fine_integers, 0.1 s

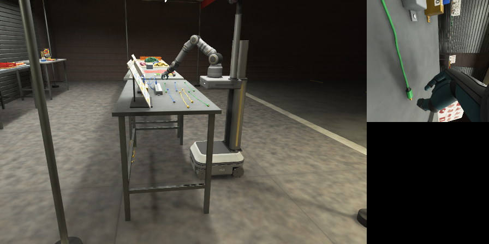R 482 -381 871, -8 -64 -76, 99 -11 -1, 13, tips 12 21 104, 13 58 105, 5 37 62. Base. Camera 682 2098 1203, -15 -94 -31, -99 15 2
48169,-38103,87136,19224,17295,-7152,1300,1230,2146,10440,1270,5752,10504,533,3660,6246,0,0,0

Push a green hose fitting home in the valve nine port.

48232,-38218,86863,19199,17287,-7115,1314,1230,2095,10476,1214,5744,10584,529,3669,6266,-3,11,0
